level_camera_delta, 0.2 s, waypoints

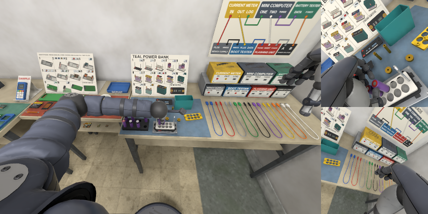R 316 181 223, 0 100 0, 34 0 94, 96, tips 15 -12 123, 21 106 124, 4 106 125, -13 107 122, -28 104 102. L 12 548 443, 0 100 3, -4 3 -100, 10, tips 18 -29 107, 18 -65 108, 7 -43 74, -10 -39 64, -21 -38 57. Base. Camera 620, 0 71 70, 100 0 0

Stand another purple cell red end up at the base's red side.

R500500500 L500487499500500500501t500500500i500500500m500500500r500499502l500500501 B500500500
